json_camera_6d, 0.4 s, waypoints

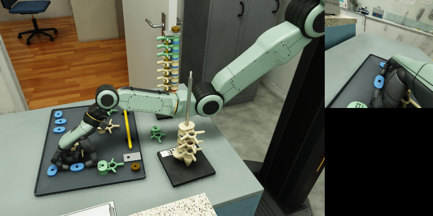R -281 202 863, 6 95 30, -98 11 -15, 29, tips 22 23 129, 22 90 130, 8 52 89, -13 49 80. Base. Camera 686, 0 -80 -60
{"arm": {"position": [-0.281, 0.202, 0.863], "rotation": [0.176, 0.284, -0.943, -0.982, 0.113, -0.149], "gripper": 0.029, "thumb": [0.022, 0.023, 0.129], "index": [0.022, 0.090, 0.130], "middle": [0.008, 0.052, 0.089], "ring": [-0.013, 0.049, 0.080]}, "base": [0.000, 0.000, 0.000]}

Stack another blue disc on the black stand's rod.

{"arm": {"position": [-0.281, 0.203, 0.863], "rotation": [0.175, 0.284, -0.943, -0.982, 0.114, -0.148], "gripper": 0.022, "thumb": [0.022, 0.028, 0.129], "index": [0.022, 0.085, 0.130], "middle": [0.008, 0.053, 0.089], "ring": [-0.013, 0.048, 0.079]}, "base": [0.000, 0.000, 0.000]}
